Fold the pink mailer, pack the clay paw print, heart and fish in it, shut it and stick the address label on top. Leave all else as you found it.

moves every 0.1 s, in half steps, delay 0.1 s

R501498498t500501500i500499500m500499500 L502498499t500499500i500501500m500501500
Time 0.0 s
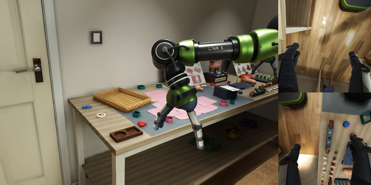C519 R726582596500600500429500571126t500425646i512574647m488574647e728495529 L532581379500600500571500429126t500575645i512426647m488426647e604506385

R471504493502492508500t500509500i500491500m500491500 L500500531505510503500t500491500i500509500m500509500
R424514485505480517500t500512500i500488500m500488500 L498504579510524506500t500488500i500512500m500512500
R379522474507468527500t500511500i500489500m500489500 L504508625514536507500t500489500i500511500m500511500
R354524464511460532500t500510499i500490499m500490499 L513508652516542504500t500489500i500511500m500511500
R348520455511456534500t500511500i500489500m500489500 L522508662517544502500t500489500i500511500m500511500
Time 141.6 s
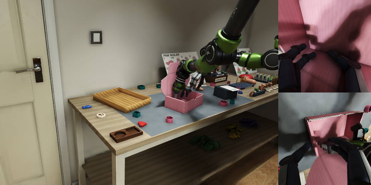C519 R593596554458589483438458434050t500457647i512524646m488524647e669540494 L570617554521588543428544446044t500519644i512446647m488470647e587532459

R498472494t500509499 L449414447
R499474496 L444422442t500492497i500512499m500510498
R499476498 L443430440t500521508i500506500m500494503
R499484498 L463442437498500501500i500510500
R499490498 L489452435
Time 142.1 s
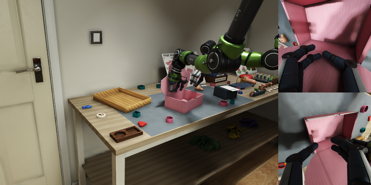C519 R592591554458589483438459434033t500474646i512524646m488524647e669540494 L560600544521587544428544446013t500506639i512468647m488484643e586537447

L509460433496500501500i500506500
L520466433494500502500
L522468434
L521472439494500502500
L515480455
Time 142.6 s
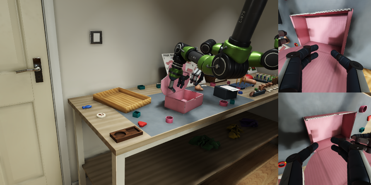C519 R592590553458589483438459434032t500475646i512524646m488524647e669540494 L560592531520589541428542445032t500525646i512475647m488476646e589540436

L510488475
hold
hold
hold
hold
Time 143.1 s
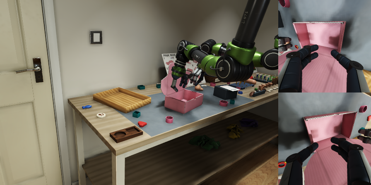C519 R592590554458589483438459434032t500475646i512524646m488524647e669539494 L562589526520589540428541444032t500525646i512476647m488476646e590541432

hold
R501498498
R503496495
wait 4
L470510471493506504500t500508500i500492500m500492500
L441522441486512508500t500517500i500484500m500483500
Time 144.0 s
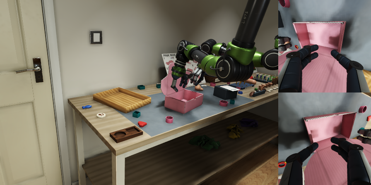C519 R592589553458589483438459434032t500475646i512524646m488524647e669540494 L562589526520589540428541444032t500525646i512476647m488476646e590541432

L417532418480516511500
L408536408478518512500
L405536405479520514500
L405536405479520514500i500498500
L405536407479522516500
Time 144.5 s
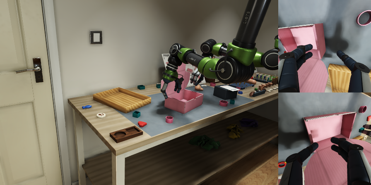C519 R592589553458589483438459434032t500475646i512524646m488524647e669540494 L547595511518595527420530448065t500542646i512460647m488460646e590542428

L405538407479522516500
L405538407482522517500
L407538405482522517500
L407536406484522517500
L407536406484522517500
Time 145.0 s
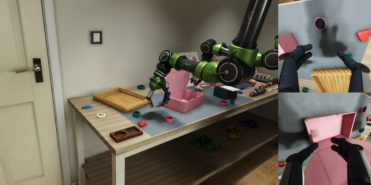C519 R592589553458589483438459434032t500475646i512524646m488524647e669540494 L527603493511599512411515458066t500542646i512460647m488459646e589542424

L407536406484522517500
L412534409486522516500
L435524434491516513500
L465514462
hold
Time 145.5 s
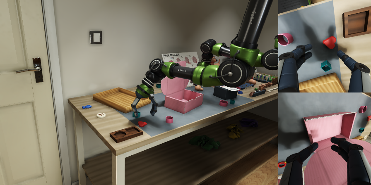C519 R592589553458589483438459434032t500475646i512524646m488524647e669540494 L509610475502600501404503471066t500542646i512460647m488459646e589542422

hold
R502500499
hold
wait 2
L503510497498500501500
L505524495
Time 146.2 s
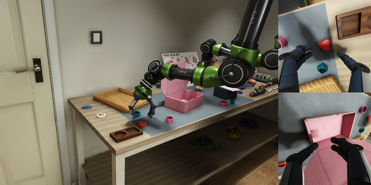C519 R592589553458589483438459434032t500475646i512524646m488524647e669540494 L507611473500600501404501472066t500542646i512460647m488459646e589542422

L505540495
L505548497
L504544499
L502534499
L502520499
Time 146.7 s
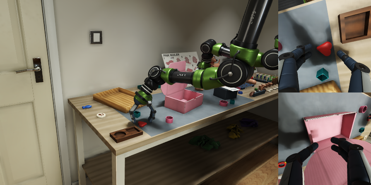C519 R592589553458589483438459434032t500475646i512524646m488524647e669540494 L508618473500600500404500472066t500542646i512460647m488459646e588542422

hold
hold
hold
L501500498501502502500t500496500i500504500m500504500
Lt500488500i500512500m500512500
Lt500488500m500512500
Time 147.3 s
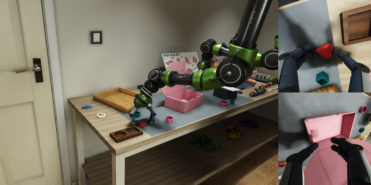C519 R592589553458589483438459434032t500475646i512524646m488524647e669540494 L508621473500600500404500473065t500541646i512460647m488460646e588542423

Lt500488500i500512500m500512500
Lt500489500i500512500m500511500
Lt500496499i500504499m500502500
Lt500493498i500507498m500505499
Lt500491497i500508498m500507498
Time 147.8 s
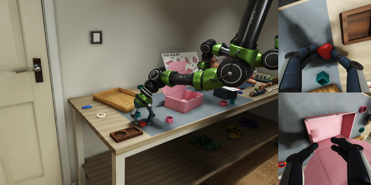C519 R592589553458589483438459434032t500475646i512524646m488524647e669540494 L508621473500600500404500473034t500525646i512473647m488475646e588542423

R507498502501498498500 L501498498
R535500524505492488500 L502486499
R568502546509484479500 L502470499
R594506566513480472500 L502458499
R606506573515476469500 L504450501
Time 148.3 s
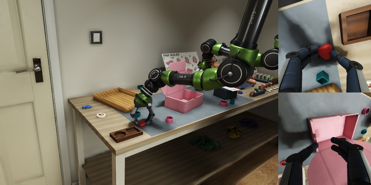C519 R596590556463592484438463431032t500475646i512524646m488524647e669539494 L508619472500600500404500473029t500523644i512476646m488476646e588542422

R611506576517474471500 L524438512500506500500
R611506576519474470500 L548426525500512500500
R611508576520474472500 L565416537500516500500
R611508576520474472500 L577416542500520500500
R611508576520472474500 L585434554500524500500
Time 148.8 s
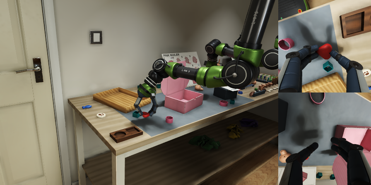C519 R618591571485598490446483417032t500475646i512524646m488524647e672540496 L513607476499600500402499478029t500522644i512476646m488477646e592542419

R606506573519472477500 L594458566499526498500
R578504552514480482500 L599476577499528498500
L602484581501530498500
R517500510 L602486583502532499500
L604488582502532499500
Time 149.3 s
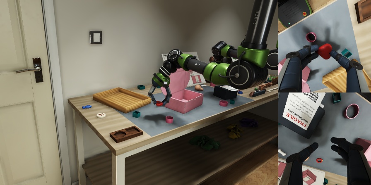C519 R636593584500600499459499409032t500475646i512524646m488524647e675540496 L531598489499600499400499496029t500522644i512476646m488477646e595543417

L604488582502532499500
L602490583499530498500
L598492590499530498500
L592496600499532498500
L589498605501532498500
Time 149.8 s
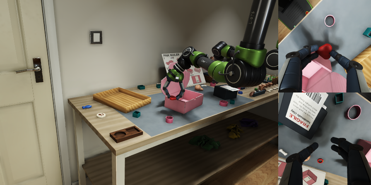C519 R637593585501600500459500409032t500475646i512524646m488524647e675540496 L551596506499600500401499517029t500522644i512476646m488477646e594542420

L588500607501534498500t500496499i500504499m500504499
L588500607502532499500t500506503i500498502m500497502
L586500608502534499500i500498502
L573500588502528499500
L546498556
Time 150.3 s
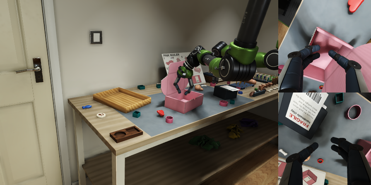C519 R637593585501600500459500409032t500475646i512524646m488524647e676540496 L569596528499600500408499539024t500520645i512479646m488480646e594541435

hold
hold
hold
hold
hold
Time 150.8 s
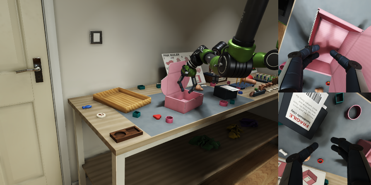C519 R637593585501600500459500409032t500475646i512524646m488524647e676540496 L575596535500600500411499546027t500523646i512479647m488479647e595539440

L519498524500508500500
R501498496 L537500554500516500500
L554506589500524500500
L558512603500526500500
L546510581500520500500
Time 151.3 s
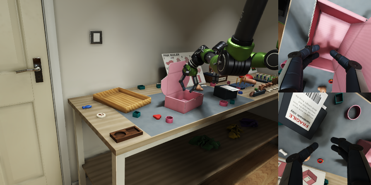C519 R637593585501600500459500409032t500475646i512524646m488524647e676540496 L579596542500600500414500552027t500523646i512479647m488479647e595538446

hold
L512500515
hold
hold
hold
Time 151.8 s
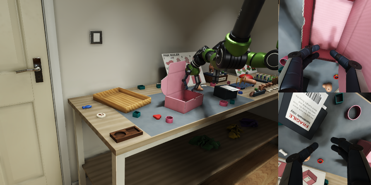C519 R637593585500600500459500409032t500475646i512524646m488524647e676540495 L585598552499600500419500559027t500523646i512479647m488479647e597534456

hold
hold
hold
R498498499
hold
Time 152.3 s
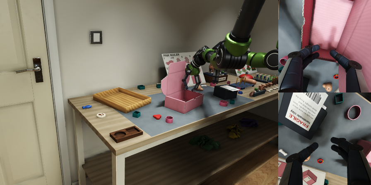C519 R637593585500600500459500409032t500475646i512524646m488524647e676540496 L585598552500600500419500559027t500523646i512479647m488479647e597534456

hold
R499498498
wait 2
L484492461500484500500t500508500i500492500m500492500
L466484426500468500500t500516500i500484500m500484500
L446484398500454500500t500518500i500481500m500482500
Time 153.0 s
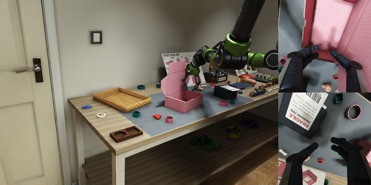C519 R637593585500600500459500409032t500475646i512524646m488524647e676540496 L584597550500600500417500556034t500526646i512475647m488475647e597534455

L436488391500448500500
L428494391500446500500
L426496393500446500500m500497500
L425498394500444500500
L425498396500444500500
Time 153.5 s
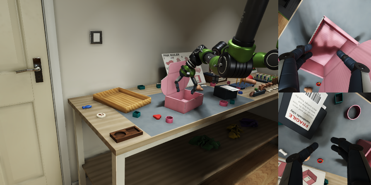C519 R636593585500600500459500409032t500475646i512524646m488524647e676540496 L571596529500600501403500523065t500542646i512459647m488460647e594539440

L416502402498444501500
L406506409498444501500
L397510413498442501500
L395512414500442500500
L393512416500442500500
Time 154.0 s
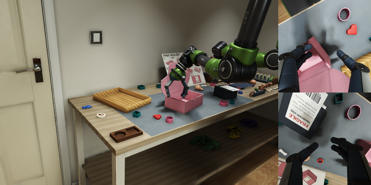C519 R636593585500600500459500409032t500475646i512524646m488524647e676540496 L553597510500600500401501484065t500542646i512459647m488460647e592541430

L396516420500444500500
L410532435498452501500
L430550452498464501500
L444564467498472501500
L453566477499478502500
